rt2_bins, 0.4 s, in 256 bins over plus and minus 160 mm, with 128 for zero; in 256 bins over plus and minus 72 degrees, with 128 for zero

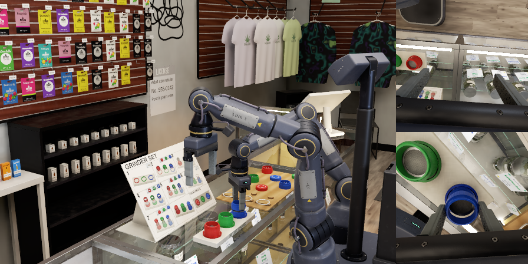R 409 51 68, 0 0 -100, 78 -63 0, 55. L 309 472 323, 0 0 -100, 0 100 0, 110. Base. Camera -368 1510 748, 54 -81 -23, -83 -55 0

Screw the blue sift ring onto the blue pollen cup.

0 128 128 119 128 128 128 150 128 128 128 128 128 128 0 128 128 128
